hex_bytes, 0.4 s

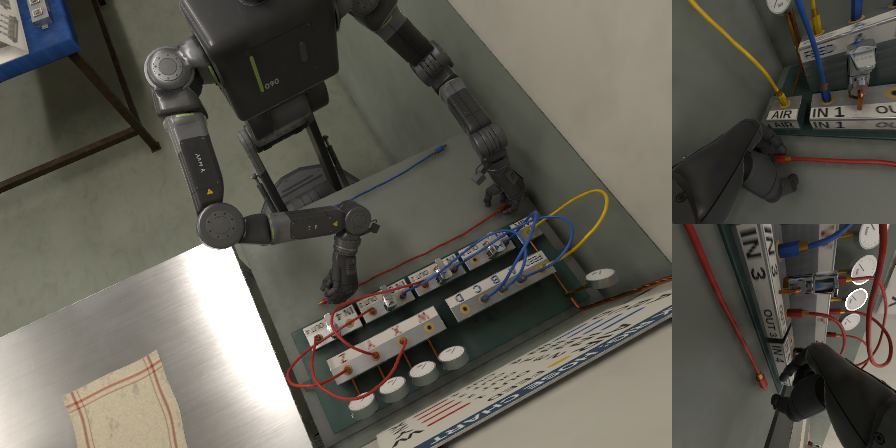R -88 1030 219, -64 70 -32, 44 0 -90, 11, tips 15 28 125, 15 64 125, 6 44 74, -10 40 66, -21 39 60. L 382 1061 462, -10 98 -17, -87 0 50, 20, tips 15 -22 124, 15 -72 125, 7 -43 74, -10 -40 66, -21 -39 60. Base. Camera 1076, -6 93 37, 100 7 0

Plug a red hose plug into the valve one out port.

800800800800800800E348008008008008008008008008008008008008008008007DF8157F87F850697DCAC800800800800800800800800800800800800800800800800800800
